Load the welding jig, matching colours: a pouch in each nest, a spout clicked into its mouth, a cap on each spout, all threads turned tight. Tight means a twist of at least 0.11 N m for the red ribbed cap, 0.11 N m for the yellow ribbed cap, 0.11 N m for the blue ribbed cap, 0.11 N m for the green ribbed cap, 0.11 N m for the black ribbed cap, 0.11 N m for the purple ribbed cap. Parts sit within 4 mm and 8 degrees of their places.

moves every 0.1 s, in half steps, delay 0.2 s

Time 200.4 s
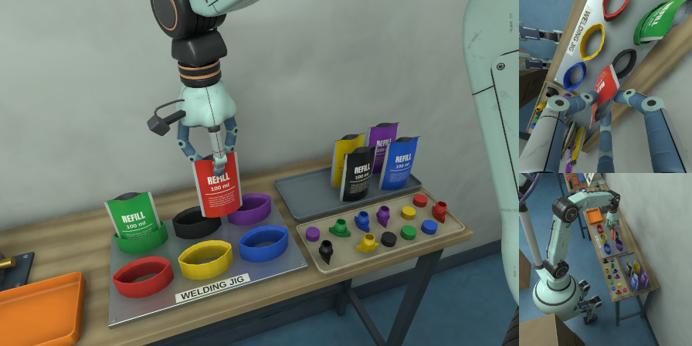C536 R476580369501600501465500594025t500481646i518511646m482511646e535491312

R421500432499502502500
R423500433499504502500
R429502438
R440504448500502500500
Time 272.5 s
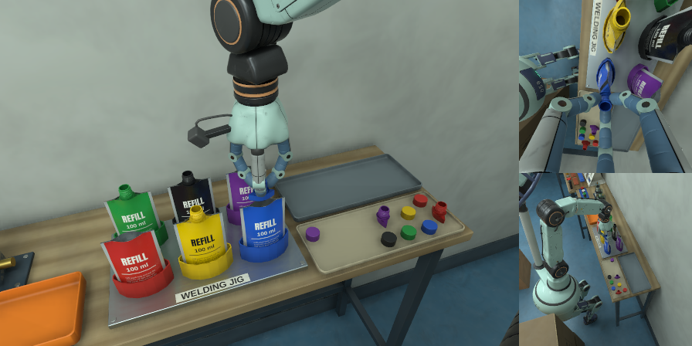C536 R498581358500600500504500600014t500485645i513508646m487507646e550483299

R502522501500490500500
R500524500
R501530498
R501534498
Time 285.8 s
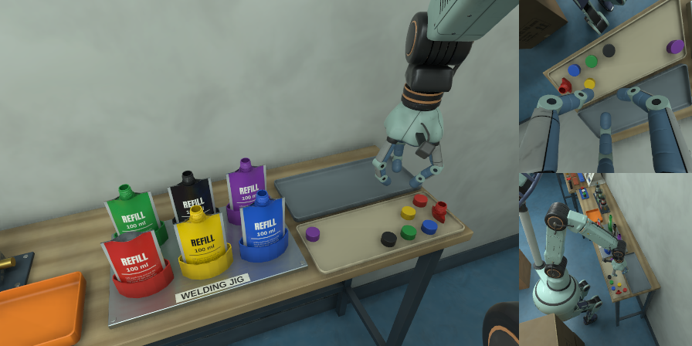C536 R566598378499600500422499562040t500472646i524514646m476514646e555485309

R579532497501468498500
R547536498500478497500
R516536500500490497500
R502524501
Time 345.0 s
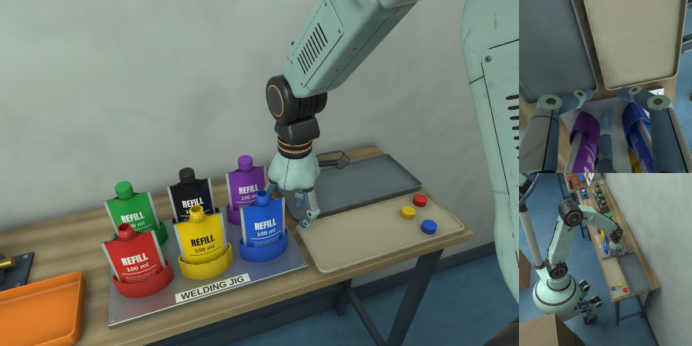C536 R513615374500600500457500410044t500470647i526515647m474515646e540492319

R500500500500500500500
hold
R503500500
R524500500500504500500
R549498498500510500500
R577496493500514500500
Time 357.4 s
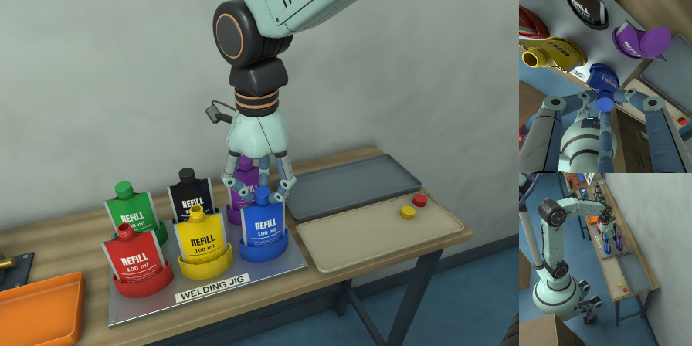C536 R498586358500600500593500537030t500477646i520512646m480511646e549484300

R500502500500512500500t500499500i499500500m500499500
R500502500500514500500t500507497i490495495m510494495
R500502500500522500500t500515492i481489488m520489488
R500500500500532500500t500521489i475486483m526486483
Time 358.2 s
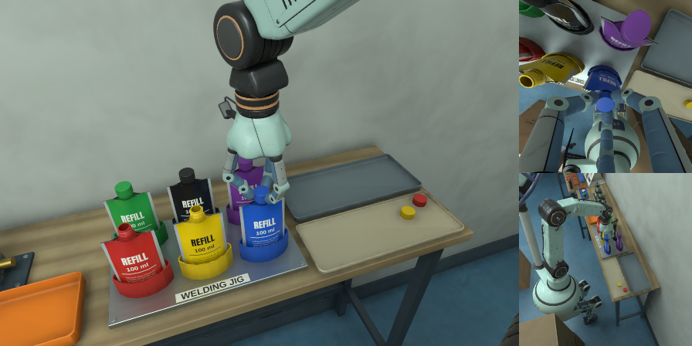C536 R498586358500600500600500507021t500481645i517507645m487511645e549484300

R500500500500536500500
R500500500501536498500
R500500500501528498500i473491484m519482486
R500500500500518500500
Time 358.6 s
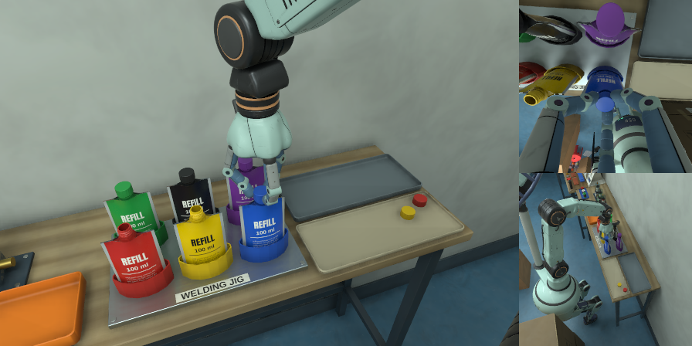C536 R498586358500600500598500480021t500481645i517507645m487511645e549484300

R500500500500512500500i472492484m518480486
R500500500500496500500
hold
hold
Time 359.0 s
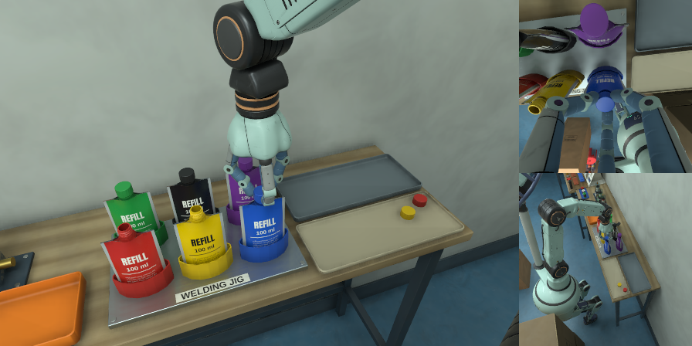C536 R498586358500600500595500469021t500481645i517507645m487511645e549484300

Rm518480485
hold
Rt500513494i482493491m514488492
Rt500503499i495499499m503497499
R500502500t500499500i501501500m499501500
Rt500496500i502502500m497501500
R500500500t500493500i505504500m493503500
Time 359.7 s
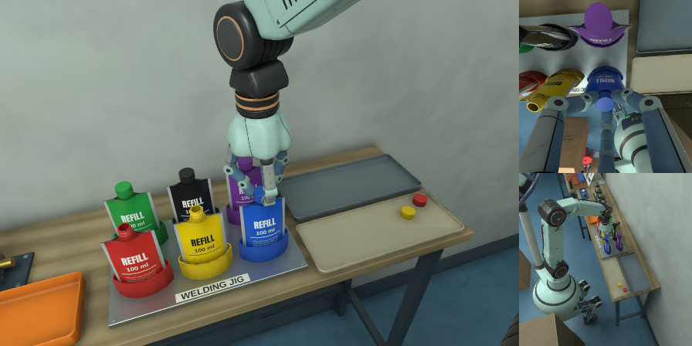C536 R498586358500600500596500472022t500481646i518508646m486511646e549484300

R500498500t500490500i508506500m489503500
R500490500t500494500i506505500
R500474500t500497501m495501501
R507460504500496500500
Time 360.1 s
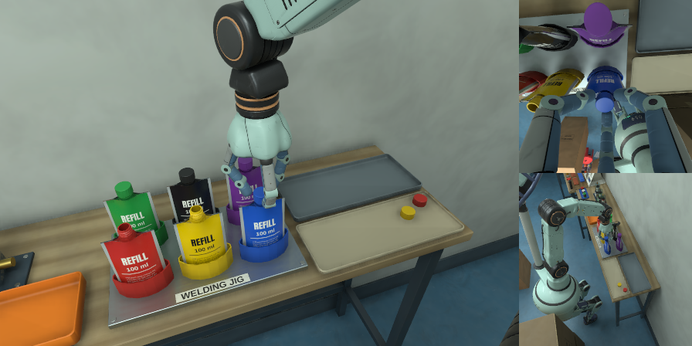C536 R498586358500600500596500472036t500473646i523511646m480514646e549484300

R532460509500484500500
R557474517500464500500
R579498521500436500500
R592520525498416499500
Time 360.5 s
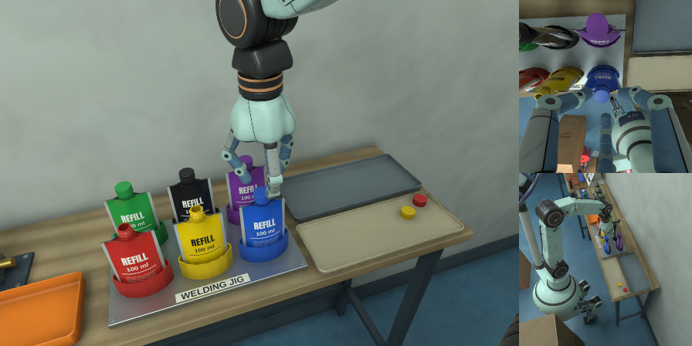C536 R501579359500600500597500477044t500470647i526514646m474515647e552483297

R596536527501408498500
R596544527501404498500
R594546526501404498500
R596548527498404499500
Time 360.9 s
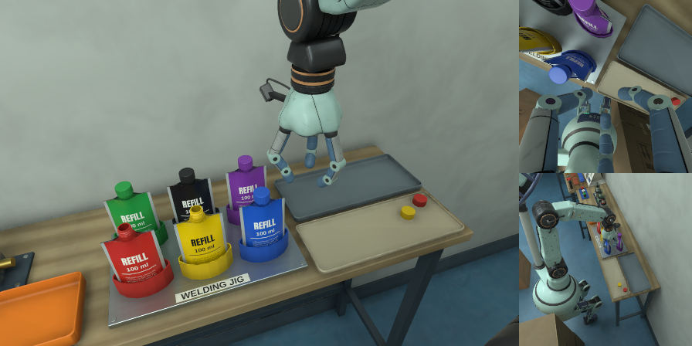C536 R517581363500600500597500524044t500470647i526514646m474515647e554482294

R592548525500406497500
R593548527501404498500
R591548526501404498500
R594550526500404500500
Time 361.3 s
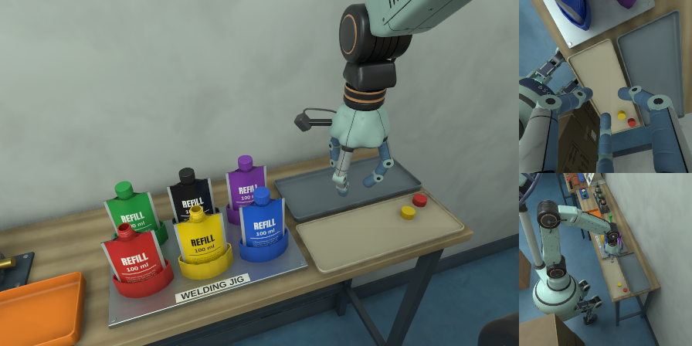C536 R540592370500600500550500586044t500470647i526514646m474515647e553483298

R594548526501404498500
R590548525501404498500
R579546521500408497500
R564542518500420497500
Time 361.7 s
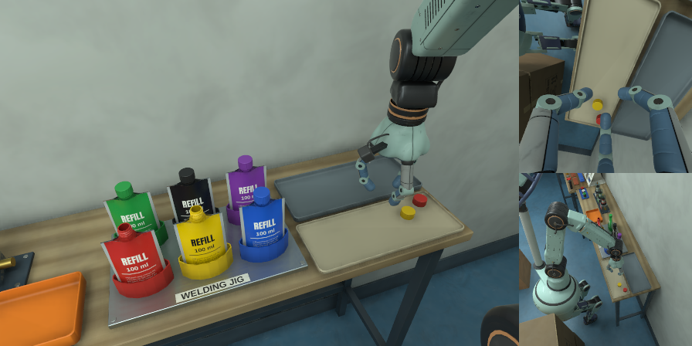C536 R560603375499600500482500598044t500470647i526514646m474515647e554485309

R536542510501448498500
R512536505501476498500
R500520500501492498500
hold
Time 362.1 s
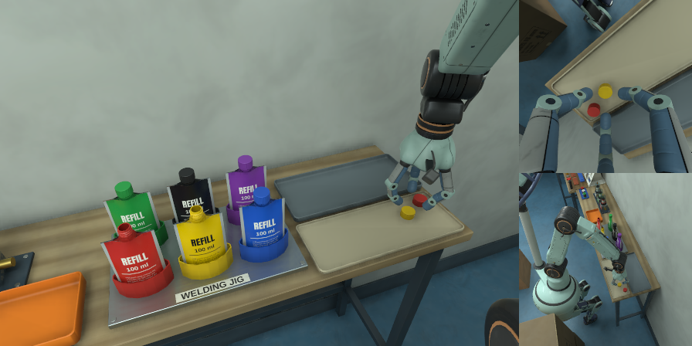C536 R573611379500600500435500576044t500470647i526514646m474515647e557489319

R498500499500500500500
R500500500
hold
hold
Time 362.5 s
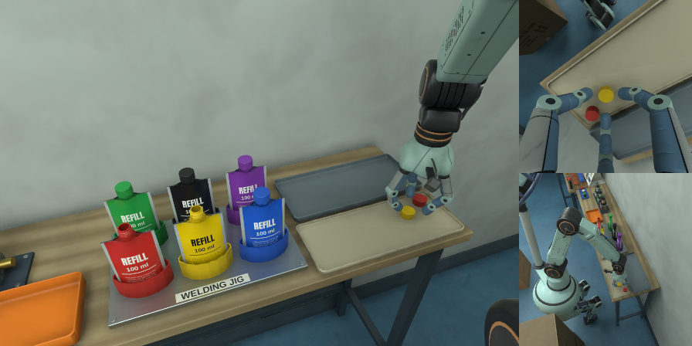C536 R574615379500600500430500571044t500470647i526514646m474515647e558490321

R500514503t500503500i498500501m502498500
R499530504t500505500i496499501m504497500
R499532504500498500500t500505500i496498500m504497500
R500522500t500505500i495497500m505497500
R501510498500500500500t500505500i495497500m505497500
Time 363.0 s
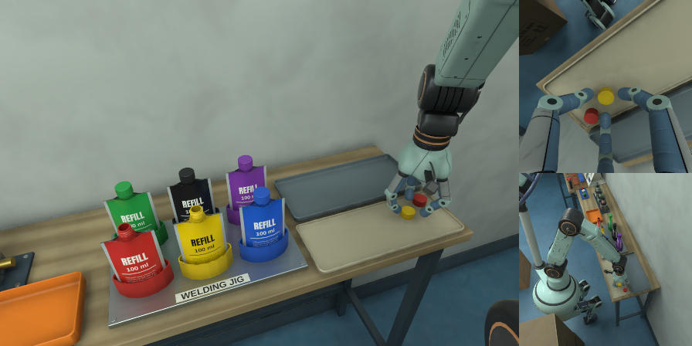C536 R574618380500600500430500571040t500473647i525514647m476514647e558491324

Rt500505500i495497500m505497500
Rt500505500i495497500m505497500
Rt500505500i495497500m505497500
Rt500505498i494496497m506497497
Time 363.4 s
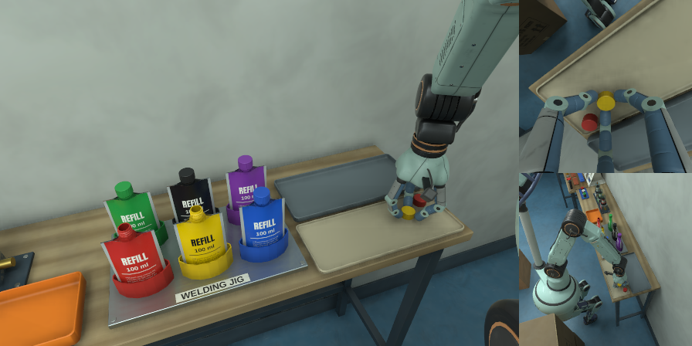C536 R574621380500600500430500571027t500479647i519511647m482510647e558492326

Rt500512493i484491490m516491490
Rt500520489i475486483m525486483
Rt500521488i474485482m525485482
Ri475485484m525485484
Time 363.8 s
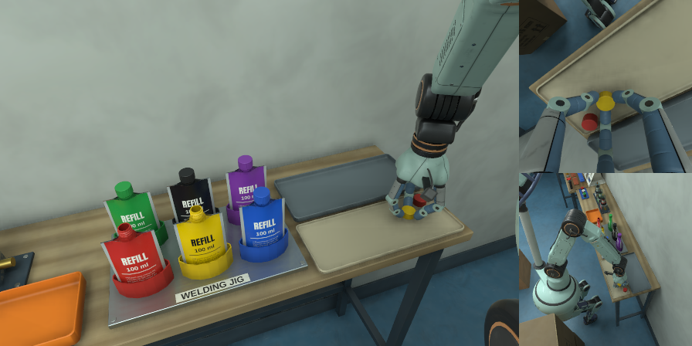C536 R574621380500600500430500571022t500481646i517510646m484509646e558492326

Rt500520489
R497496500i476485484m524485484
R497480500
R493460499500496500500
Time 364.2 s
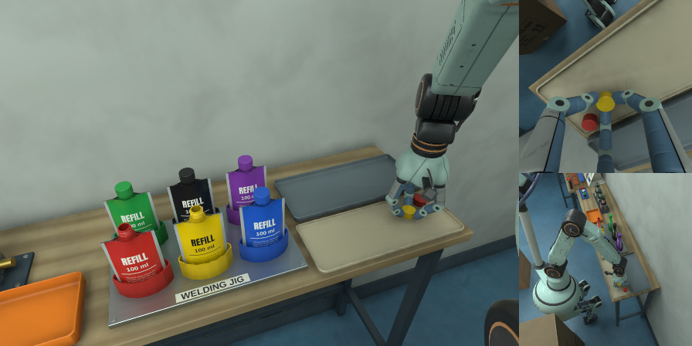C536 R574621380500600500430500571021t500482646i516510646m485509646e558492326

R471452491500480500500
R443452483500462500500
R422450477500438500500
R413448475499422502500
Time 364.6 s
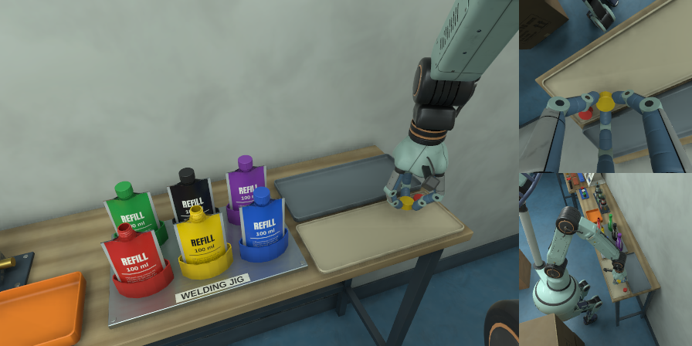C536 R569612378500600500423500563021t500482646i516510646m485509646e557489320

R409448474499416502500
R406446474499414502500
R406446474499414502500
R409448474499414502500
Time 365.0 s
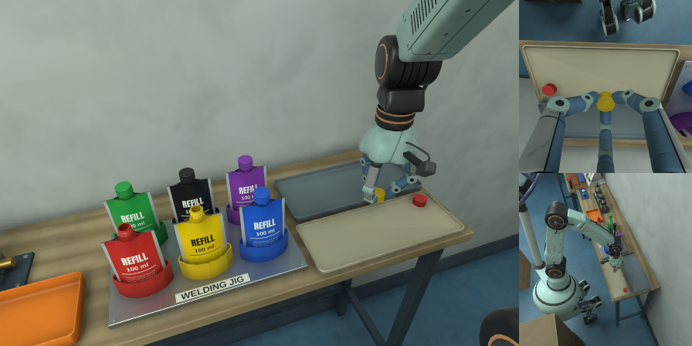C536 R550601373501600500401500511021t500482646i516510646m485509646e553485307

R409448474499414502500
R406448474499414502500
R406448474499414502500
R404450473499414502500
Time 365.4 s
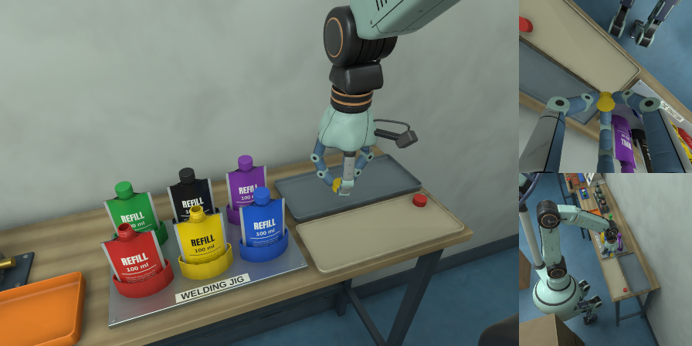C536 R533591367501600500410501456021t500482646i516510646m485509646e553483297

R404454473499414502500
R403464471499416502500
R400478472499416502500
R396488471497414503500
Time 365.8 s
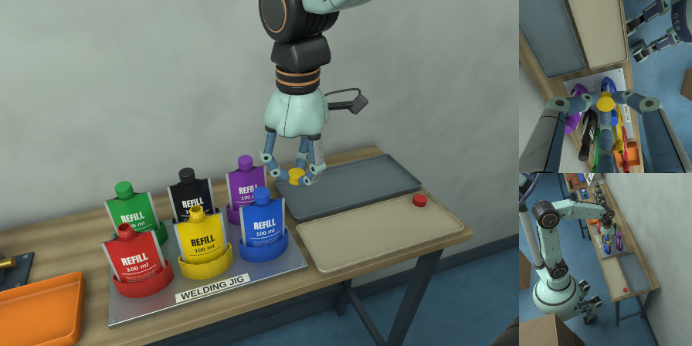C536 R510579361501600501462501407021t500482646i516510646m485509646e554482295

R393498471497414503500
R393502471499414502500
R400506472499414502500
R413508475499418502500
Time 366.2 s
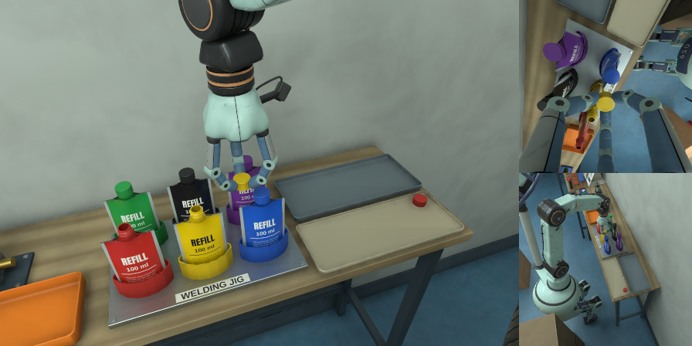C536 R490576355501600500518500402021t500482646i516510646m485509646e549484299

R443516483500442503500
R474522493500468503500
R491516498499486502500
hold
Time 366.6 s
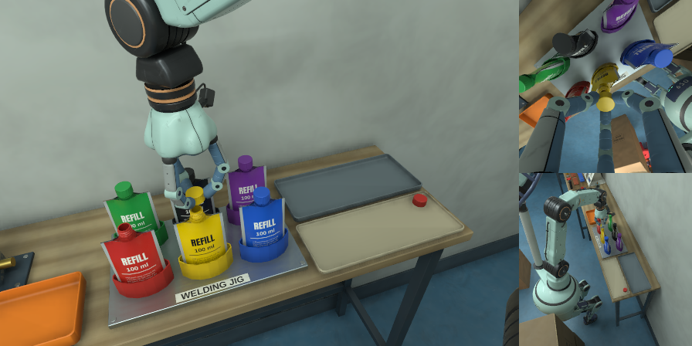C536 R472579350501600501570500428021t500482646i516510646m485509646e540487304

Ri477484484m524484483
hold
hold
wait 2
R503508500500496500500
